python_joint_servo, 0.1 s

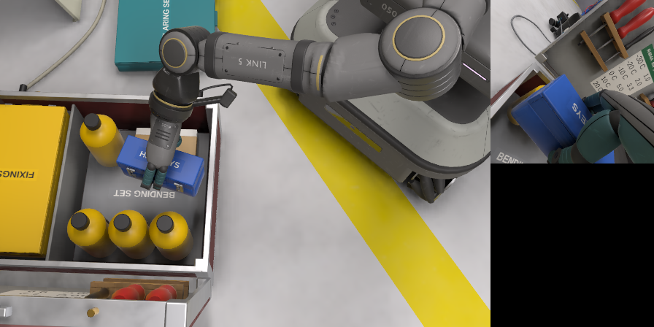R joints -21 102 -73 85 -33 -71 68, 572 -163 232, 16 -13 -98, 89 44 9, 45, tips 13 8 105, 18 67 105, 3 65 105. Torso joints 51. Camera 697 149 1047, -26 -25 -93, -69 73 0
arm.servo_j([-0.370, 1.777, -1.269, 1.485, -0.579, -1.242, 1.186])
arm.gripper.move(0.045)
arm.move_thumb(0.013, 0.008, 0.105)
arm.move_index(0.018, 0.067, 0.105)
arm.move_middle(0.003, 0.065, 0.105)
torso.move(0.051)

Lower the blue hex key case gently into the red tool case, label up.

arm.servo_j([-0.314, 1.778, -1.258, 1.419, -0.591, -1.218, 1.174])
arm.gripper.move(0.030)
arm.move_thumb(0.014, 0.033, 0.101)
arm.move_index(0.018, 0.057, 0.105)
arm.move_middle(0.004, 0.056, 0.103)
